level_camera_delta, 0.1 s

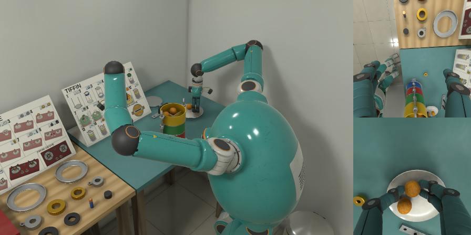R 113 1057 1629, 1 100 0, -18 1 -98, 28, tips 0 -24 145, 12 21 146, -12 21 147. L -219 796 1106, -1 100 1, -65 -1 76, 126, tips 0 75 146, 12 -74 147, -12 -74 147. Base. Camera 1945, 0 57 82, 100 0 0

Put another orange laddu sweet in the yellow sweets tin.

R500500500500500500485t500505499i500497500m500495499 L500500500t500499500i500501500m500500500 B500500500
